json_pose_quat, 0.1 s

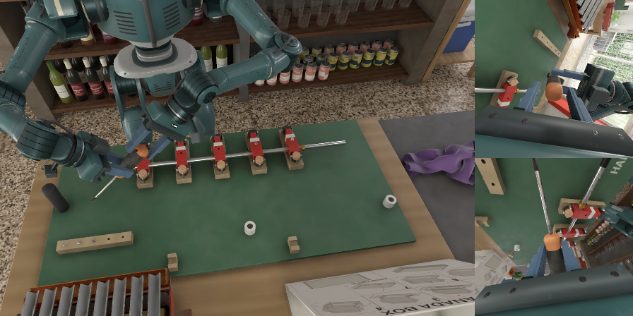R 519 -141 992, -12 59 -80, -98 -21 0, 30. L 509 -93 1027, 15 -78 -60, 12 -59 80, 52. Base. Camera 1068 -27 1655, -59 18 -79, 29 96 0
{"right": {"position": [0.519, -0.141, 0.992], "rotation": [0.201, -0.737, 0.597, 0.247], "gripper": 0.030}, "left": {"position": [0.509, -0.093, 1.027], "rotation": [0.442, 0.891, 0.089, 0.042], "gripper": 0.052}, "base": [0.000, 0.000, 0.000]}

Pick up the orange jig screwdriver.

{"right": {"gripper": 0.000}, "left": {"position": [0.513, -0.113, 1.011], "rotation": [0.443, 0.891, 0.089, 0.043]}}
